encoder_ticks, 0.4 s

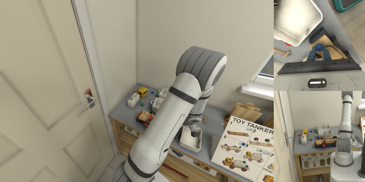R joints 98 31 127 -128 -25 62, 68 -446 848, 31 -16 -94, 46 89 0, 24. Torso joints 491. Base. Head -51 39. Camera -23 83 1533, 49 -60 -63, -78 -63 0
3166,2399,3488,588,1769,2748,24,491,0,0,2048,1469,2491

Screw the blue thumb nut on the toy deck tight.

3166,2399,3488,588,1768,2749,39,491,0,0,2048,1469,2491
